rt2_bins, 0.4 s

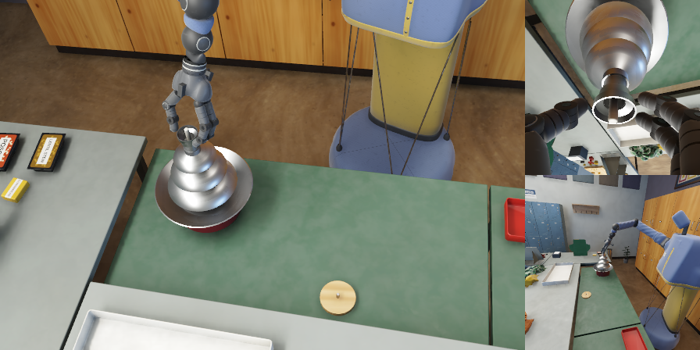R 879 -289 366, 43 -4 -90, 7 100 -1, 66, tips 0 -45 176, 15 44 178, -15 43 178. Base. Camera 1595 496 1560, -46 -36 -81, -50 86 -10

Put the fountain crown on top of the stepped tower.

0 112 129 171 128 128 128 87 128 117 128 128 138 128 128 138 128 128 128 128
